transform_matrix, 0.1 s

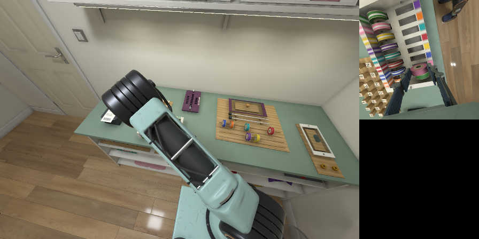R 425 450 886, 10 0 -99, -99 -2 -10, 52. Base. Camera -6 151 1564, 62 13 -78, 20 -98 0
matrix: 0.018 -0.995 0.100 0.425 -1.000 -0.017 0.004 0.450 -0.002 -0.100 -0.995 0.886; gripper: 0.052
base: 0.000 0.000 0.000

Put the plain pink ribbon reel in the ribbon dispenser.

matrix: 0.018 -0.995 0.101 0.425 -1.000 -0.017 0.005 0.449 -0.003 -0.101 -0.995 0.875; gripper: 0.042
